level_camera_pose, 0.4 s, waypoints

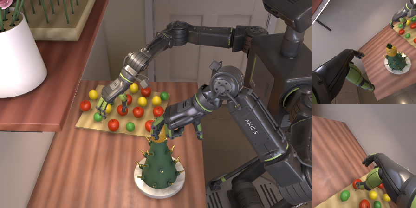R -177 864 934, -8 100 -4, -89 -9 -45, 65, tips 15 7 125, 23 87 125, 7 86 126, -10 40 66, -22 40 59. L 50 654 614, 0 100 0, 100 0 -10, 96, tips 15 11 123, 24 -105 124, 6 -105 125, -10 -40 66, -21 -39 60. Base. Camera 1015, -1 66 75, 100 2 0
R456716484492600496411491455065t500500500i500500500m500500500r500500500l500500500 L512663403500600500600500490096t500500500i500500500m500500500r500500500l500500500 B500500500

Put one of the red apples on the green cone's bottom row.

R432727510475596512411482458065m500501500r500500499 L512663404500600500600500490096t500501500
